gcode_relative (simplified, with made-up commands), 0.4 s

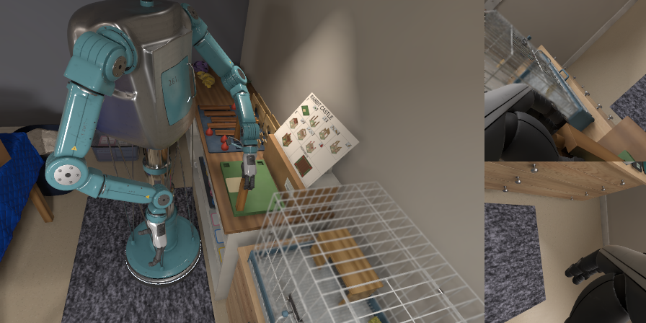R 156 -360 882, -53 -18 -83, 74 -57 -35, 96, tips 15 -12 123, 21 106 124, 4 106 125. L 420 -17 997, 0 -1 -100, -50 87 0, 29, tips 14 -24 124, 20 -67 125, 3 -68 125. Base. Camera 493 -785 1774, -10 75 -65, 95 26 15

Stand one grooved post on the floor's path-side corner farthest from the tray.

T2 G91 G1 X0.0 Y0.0 Z0.0 A0.0 B0.0 C0.0 S45.7
T2 M100 (thumb) 0.9 9.4 0.3
T2 M100 (index) 1.1 -8.3 0.2
T2 M100 (middle) -0.1 -7.5 0.2
